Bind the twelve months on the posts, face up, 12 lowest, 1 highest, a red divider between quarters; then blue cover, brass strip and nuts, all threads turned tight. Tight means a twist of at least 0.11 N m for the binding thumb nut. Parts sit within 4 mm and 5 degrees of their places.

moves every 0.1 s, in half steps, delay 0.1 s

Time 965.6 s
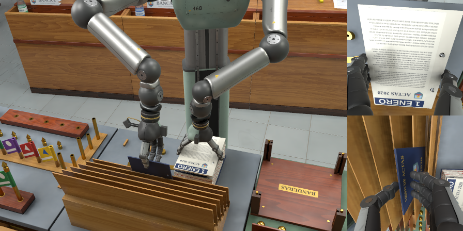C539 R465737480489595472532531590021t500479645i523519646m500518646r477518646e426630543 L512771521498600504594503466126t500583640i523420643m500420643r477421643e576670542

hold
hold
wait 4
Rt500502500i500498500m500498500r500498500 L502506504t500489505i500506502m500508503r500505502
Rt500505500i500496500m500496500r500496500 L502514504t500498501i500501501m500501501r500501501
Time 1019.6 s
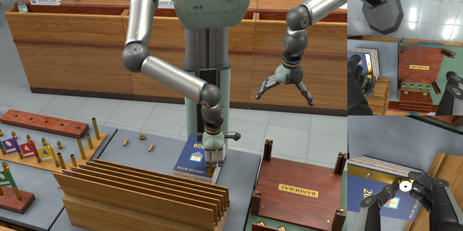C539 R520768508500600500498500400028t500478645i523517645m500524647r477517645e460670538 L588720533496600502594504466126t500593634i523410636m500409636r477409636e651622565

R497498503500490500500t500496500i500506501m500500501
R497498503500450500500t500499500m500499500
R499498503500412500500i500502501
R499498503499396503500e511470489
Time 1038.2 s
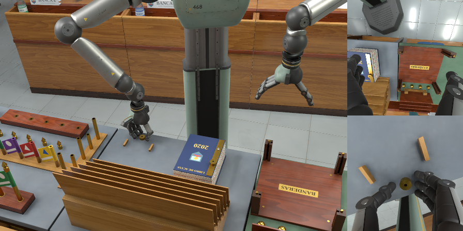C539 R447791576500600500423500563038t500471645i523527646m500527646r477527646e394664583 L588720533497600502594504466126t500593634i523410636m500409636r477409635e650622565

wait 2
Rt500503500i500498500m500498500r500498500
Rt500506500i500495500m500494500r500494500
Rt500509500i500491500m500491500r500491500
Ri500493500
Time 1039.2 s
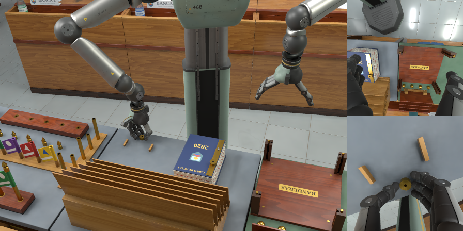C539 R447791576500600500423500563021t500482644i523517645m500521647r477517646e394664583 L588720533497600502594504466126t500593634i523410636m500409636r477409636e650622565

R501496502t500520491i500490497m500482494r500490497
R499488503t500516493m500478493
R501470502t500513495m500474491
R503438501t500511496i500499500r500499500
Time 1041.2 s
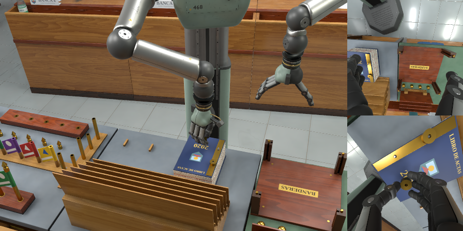C539 R517761531499600501433500425021t500482645i523513646m500521648r477513645e453655534 L588720533496600502594504466126t500593634i523410636m500409636r477409635e650622565

R522504486499484498500
R505504496
R498504501
R496502502497500499500
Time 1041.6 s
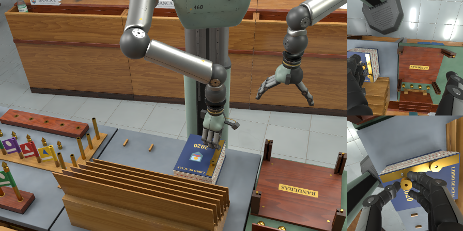C539 R524762526499600501447500415021t500482645i523513646m500521648r477513645e461654533 L588720533496600502594504466126t500593634i523410636m500409636r477409635e651622565

hold
R499500503
R499500503500500500500
hold
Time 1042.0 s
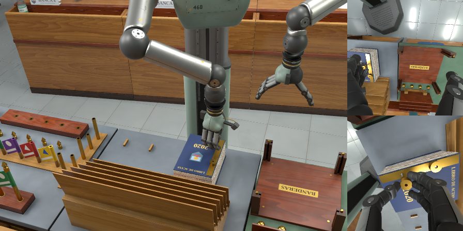C539 R524762526500600500447500415021t500482645i523513646m500521648r477513645e461655533 L588720533496600502594504466126t500593634i523410636m500409636r477409636e651622565

hold
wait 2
R496498502
R494498502
hold
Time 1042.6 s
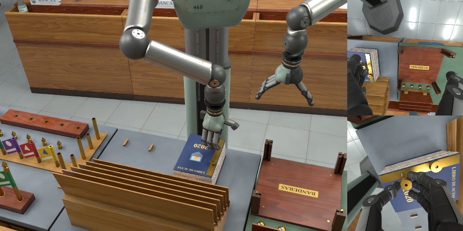C539 R524762526500600500447500415021t500482645i523513646m500521648r477513645e461655533 L588720533496600502594504466126t500593634i523410636m500409636r477409636e651622565

hold
hold
R501500502500498500500
R505502502
R512504503500496500500
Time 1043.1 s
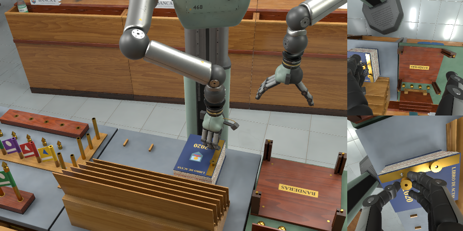C539 R524763526500600500447500415021t500482645i523513646m500521648r477513645e460655533 L588720533496600502594504466126t500593634i523410636m500409636r477409636e651622565

R517506504500492500500
R514506503
R510504502499496498500
hold
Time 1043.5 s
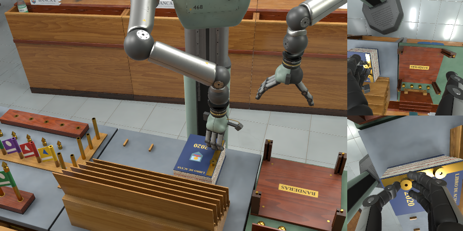C539 R528764526500600500451500413021t500482645i523513646m500521648r477513645e464656533 L589720533496600502594504466126t500593634i523410636m500409636r477409635e651622565

hold
hold
R496500502
R499502503
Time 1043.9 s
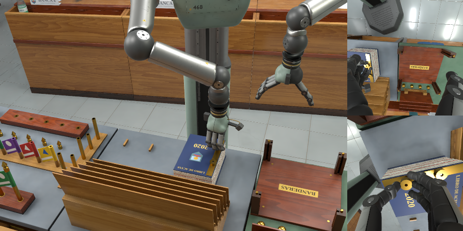C539 R528764526500600500451500413021t500482645i523513646m500521648r477513645e464656533 L588720533496600502594504466126t500593634i523410636m500409636r477409635e651622565

R499506503
R499506503
R496506502
R496508502
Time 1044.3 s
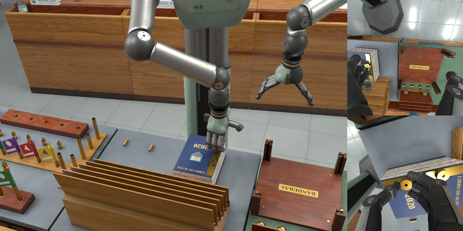C539 R528766526500600500451500413021t500482645i523513646m500521648r477513645e464657533 L588720533496600502594504466126t500593634i523410636m500409636r477409635e651622565

hold
R499498503
hold
hold
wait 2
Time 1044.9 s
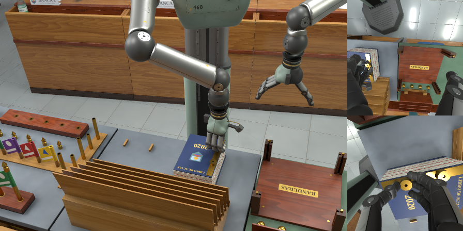C539 R528766526500600500451500413021t500482646i523513646m500520647r477513645e465657533 L588720533496600502594504466126t500593634i523410636m500409636r477409635e651622565

hold
R498498501500546500500
R498498501500592500500
R498498501501608497500m500490497
R498498501501610497500
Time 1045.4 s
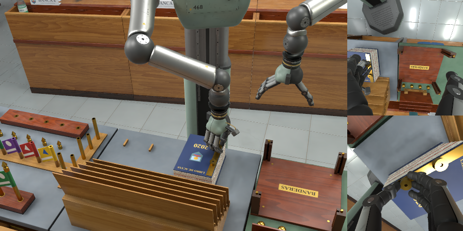C539 R528766526500600500419500441021t500482646i523513646m500520647r477513645e464660534 L589720533496600502594504466126t500593634i523410636m500409636r477409635e651622565

R496498502500612500500
R496498502500612500500t500505498m500492497e499508503
R496498502499610498500e500500500
R496498502499612498500e500498500
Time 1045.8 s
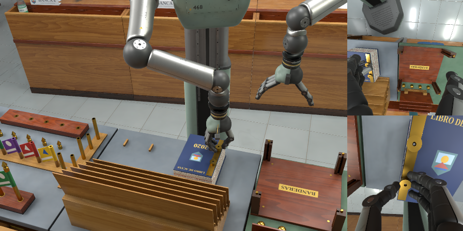C539 R527766526500600500402500520020t500481646i523513646m500519647r477513645e462665536 L588720533496600502594504466126t500593634i523410636m500409636r477409636e651622565

R496498502502610499500t500507498m500492498e501504502
R496498502502610499500t500508497i500499500r500499500e502500499
R494498502499612498500t500509497e501494497
R494498502499612498500e497496499
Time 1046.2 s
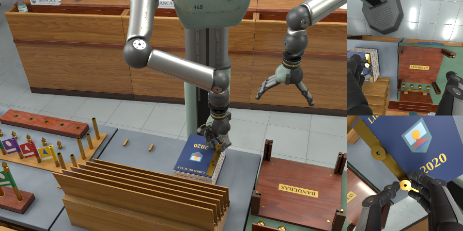C539 R527766526500600500458500591020t500481646i523513646m500518647r477513645e461665536 L589720533496600502594504466126t500593634i523410636m500409636r477409636e651622565

R493498503502610499500t500508497e500500500
R493500503502612499500e498502501
R493500505500612500500t500507498i500501500m500493498r500501500e500500500
R493498505500610500500t500506498e498502501
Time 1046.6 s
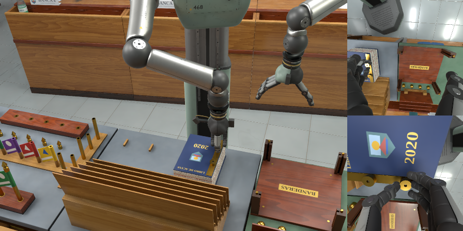C539 R527767526500600500528500596020t500482645i523512646m500519647r477512645e461665536 L589720533496600502594504466126t500593634i523410636m500409636r477409636e651622565

R493498505502610499500e498502501
R493500505501610497500e498502501
R495500504499612498500m500491497e500500500
R496500506502612499500i500499500e501504502
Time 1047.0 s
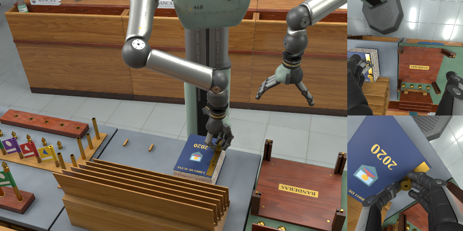C539 R527767526500600500590500544020t500482645i523513646m500520647r477513645e461665536 L588720533496600502594504466126t500593634i523410636m500409636r477409635e651622565

R496498506502610499500t500506498e504496498
R495500504502610499500r500499500
R495500504500610500500m500491497e502500499
R495498504500610500500t500505499e502500499
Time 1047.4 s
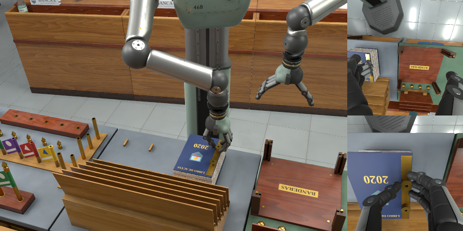C539 R527767527500600500593500464020t500483645i523513646m500520647r477513645e460666536 L589720533496600502594504466126t500593634i523410636m500409636r477409636e651622565

R497498503500612500500t500504499e504496498
R497500503501612497500t500502499m500492498e501504502
R496500502501612497500t500501499m500497499
R496500502500604500500t500499500m500501500r500501500
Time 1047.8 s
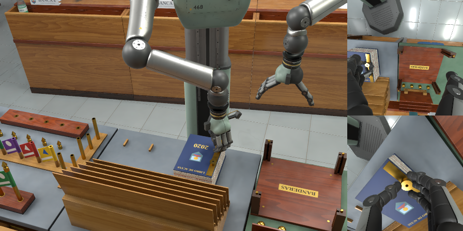C539 R527767527500600500537500407021t500483645i523512646m500521648r477512645e461665536 L589720533496600502594504466126t500593634i523410636m500409636r477409635e651622565

R494500502500566500500i500501500
R497498503500524500500t500499500i500502500r500502500
Rt500499500m500501500r500502500
Rt500497500i500504500m500503500r500504500
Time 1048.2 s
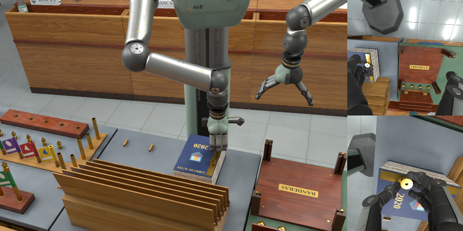C539 R526767527500600500497500400024t500482645i523514646m500524648r477514645e460669538 L588720533496600502594504466126t500593634i523410636m500409636r477409635e651622565

Rt500493499i500509500m500506499r500508500
Rt500492500i500509501m500505499r500509501
Rt500494500i500507501m500502499
R498498501499494498500i500504501m500498500
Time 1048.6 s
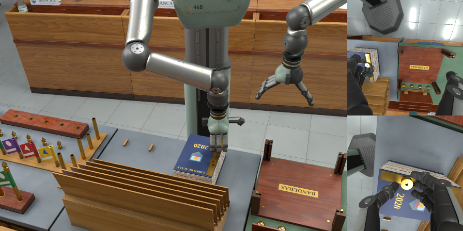C539 R527767527500600500498500400036t500475645i523522646m500528647r477522646e460669538 L588720533496600502594504466126t500593634i523410636m500409636r477409635e651622565

R498500501499458498500m500497500r500502501
R497500499498414501500m500497500e506472489
R497498499499390503500i500501500r500501500
R497498499499386503500
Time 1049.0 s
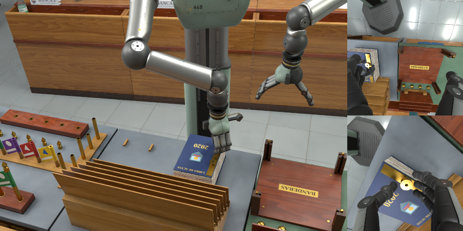C539 R527767526500600500548500413034t500474645i523524647m500526647r477524647e461665536 L588720533496600502594504466126t500593634i523410636m500409636r477409635e651622565

R500500500500384500500
R500500500500384500500m500499500e515466489
R498498501498384501500
R498498501498386501500
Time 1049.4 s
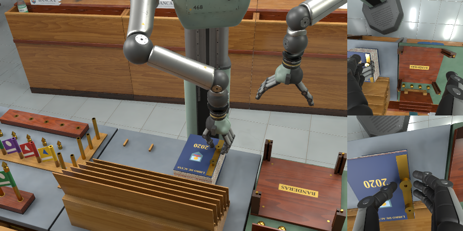C539 R527767526500600500595499470033t500474645i523524647m500525647r477524647e463660534 L588720533496600502594504466126t500593634i523410636m500409636r477409635e651622565

R499500503499386503500e525466492
R499500503499384503500
R499498503501384502500
R499500503500386500500e522464495
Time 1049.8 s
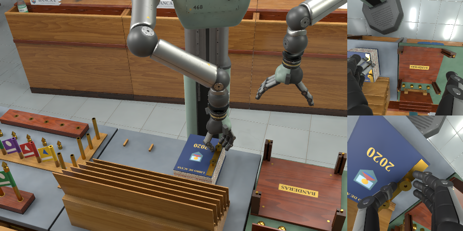C539 R527767526500600500585500552033t500474645i523524647m500525647r477524647e467652532 L588720533496600502594504466126t500593634i523410636m500409636r477409636e651622565

R499500503498386501500
R499498503498386501500
R499498503501384502500e517486499
R498498501501384502500e504498500
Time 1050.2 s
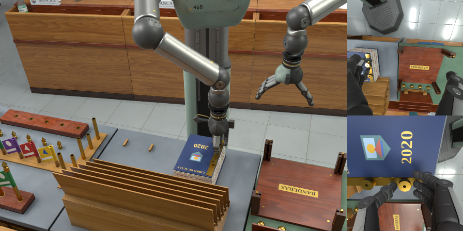C539 R528767526500600500517500599033t500474645i523524647m500524647r477524647e472645531 L588720533496600502594504466126t500593634i523410636m500409636r477409635e651622565

R498500501500384500500e494508501
R498500501498386501500e498504501
R497500503498386501500e504502500
R499498503500386500500e500504500
